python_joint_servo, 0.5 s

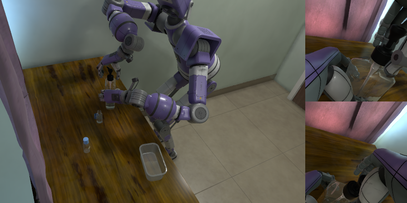R joints 140 -1 -99 96 77 -103 128, 487 80 193, 1 0 -100, 82 -57 0, 63, tips 15 8 124, 21 86 126, 4 85 126, -13 86 122. L joints 50 45 -20 112 85 -53 30, 489 96 104, -19 -80 -57, -97 24 0, 45, tips 15 -14 125, 21 -73 126, 4 -75 125, -13 -75 121. Torso joints 330. Camera 836 1012 958, -41 -61 -67, -88 46 12
right.servo_j([2.445, -0.015, -1.724, 1.672, 1.345, -1.796, 2.228])
right.gripper.move(0.063)
right.move_thumb(0.015, 0.008, 0.124)
right.move_index(0.021, 0.086, 0.126)
right.move_middle(0.004, 0.085, 0.126)
right.move_ring(-0.013, 0.086, 0.122)
left.servo_j([0.869, 0.792, -0.340, 1.963, 1.478, -0.931, 0.530])
left.gripper.move(0.045)
left.move_thumb(0.015, -0.014, 0.125)
left.move_index(0.021, -0.073, 0.126)
left.move_middle(0.004, -0.075, 0.125)
left.move_ring(-0.013, -0.075, 0.121)
torso.move(0.330)

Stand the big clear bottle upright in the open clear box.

right.servo_j([2.416, 0.304, -1.700, 1.961, 1.144, -1.274, 1.407])
right.move_middle(0.004, 0.086, 0.126)
right.move_ring(-0.012, 0.086, 0.122)
left.servo_j([0.871, 0.792, -0.341, 1.963, 1.476, -0.932, 0.532])
left.gripper.move(0.030)
left.move_thumb(0.014, -0.040, 0.120)
left.move_index(0.020, -0.059, 0.123)
left.move_middle(0.005, -0.066, 0.122)
left.move_ring(-0.013, -0.071, 0.121)
